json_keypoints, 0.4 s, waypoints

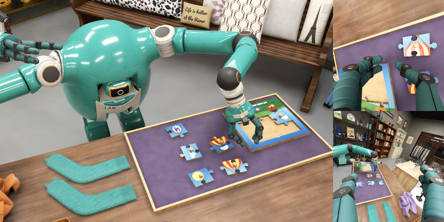R 368 -234 439, 53 84 -12, 81 -46 36, 126, tips 0 -75 146, 12 74 147, -12 74 147. L 605 300 87, 35 23 -91, -30 -89 -34, 26, tips 0 22 146, 12 -21 147, -12 -21 147. Base. Camera 1187 -259 873, -69 31 -65, 42 91 -2
{"right": {"points": [304.3, -334.2, 453.6, 308.8, -199.8, 412.9, 427.2, -267.3, 465.6], "thumb": [0.0, -74.9, 145.6], "index": [11.5, 73.6, 146.7], "middle": [-11.5, 73.6, 146.7]}, "left": {"points": [562.8, 273.1, 195.9, 597.7, 279.6, 78.9, 611.7, 320.9, 94.6], "thumb": [0.0, 22.4, 145.8], "index": [11.5, -21.1, 146.7], "middle": [-11.5, -21.1, 146.9]}, "base": [0.0, 0.0, 0.000]}

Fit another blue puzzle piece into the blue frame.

{"right": {"points": [304.2, -334.7, 453.2, 308.5, -200.3, 412.8, 427.0, -267.6, 465.5]}, "left": {"points": [624.4, 228.2, 188.1, 618.0, 218.1, 66.6, 649.3, 250.8, 70.7], "thumb": [0.0, 22.0, 145.7], "index": [11.5, -21.2, 146.6], "middle": [-11.5, -21.7, 146.8]}, "base": [0.0, 0.4, 0.000]}
